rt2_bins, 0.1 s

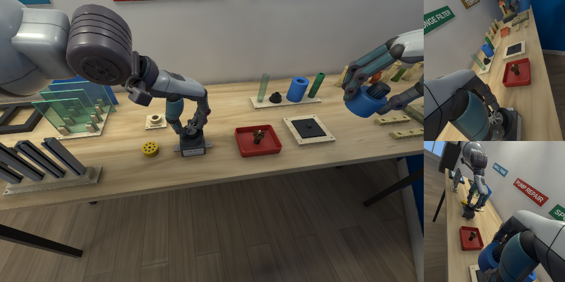R 578 -306 1046, 9 19 -98, 40 89 21, 49, tips 21 22 153, 30 93 155, 5 91 155. L 577 84 942, 0 -3 -100, -70 72 -2, 29, tips 21 -31 154, 30 -81 155, 5 -80 154. Camera 245 5 1267, 65 4 -75, 7 -100 0

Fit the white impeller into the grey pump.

0 128 128 128 128 128 128 182 128 128 128 128 128 128 128 128 128 128 128 134 128 128 128 168 128 131 128 128 124 128 128 124 128
